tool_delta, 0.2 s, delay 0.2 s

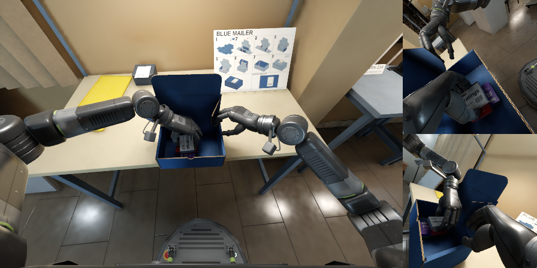R 70 426 347, -54 82 20, -62 -55 56, 25, tips 15 27 125, 21 68 126, 4 64 125, -13 67 122, -27 69 109. L -57 496 331, 1 100 0, -100 1 -7, 50, tips 15 -13 124, 21 -78 125, 4 -78 125, -13 -77 122, -27 -89 109. Base. Head 0 49. Camera 1336, 0 80 60, 100 0 0

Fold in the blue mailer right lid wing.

R518529528498469521501t500500500i500498499m500503500l500500500 L500502504499500500485t500485498i500509499m500504499r500502500l500499499 B500500500
